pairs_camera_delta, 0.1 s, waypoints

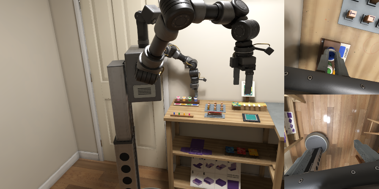R 385 -33 870, 8 94 32, -5 32 -95, 110. L 482 9 1992, 18 94 28, -32 33 -89, 16. Base. Camera 1611, -8 -94 -32

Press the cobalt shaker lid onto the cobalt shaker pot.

R: position x=+0 y=+0 z=+0 | L: position x=+0 y=+0 z=+0 | base forward=+0 left=+0 turn_left=-0.1
